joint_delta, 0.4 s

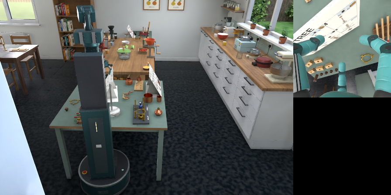R joints -3 26 97 -36 -101 -132, 531 -40 304, -2 0 -100, -50 86 1, 83, tips 0 -50 152, 43 25 152, -43 25 152. Torso joints 836. Base. Camera -1682 -275 1230, 87 -9 -48, -9 -100 1

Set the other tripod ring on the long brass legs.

R382473504530552469501t500500500i500500500m500500500 B500500500
